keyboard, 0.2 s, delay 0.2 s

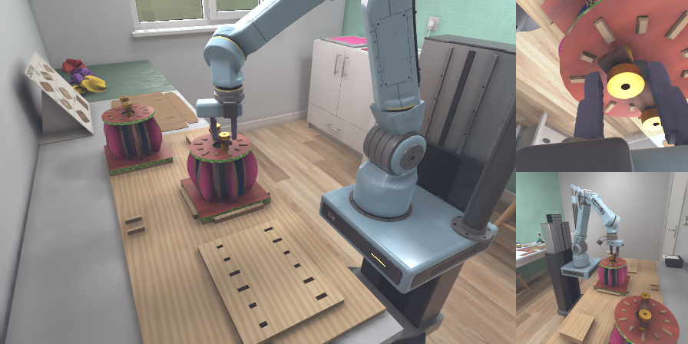R -65 328 704, 0 100 0, -100 0 -10, 35. Base. Camera 540, 0 53 85, 100 0 0

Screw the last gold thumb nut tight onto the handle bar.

> a3 r1 w1 q9 x4
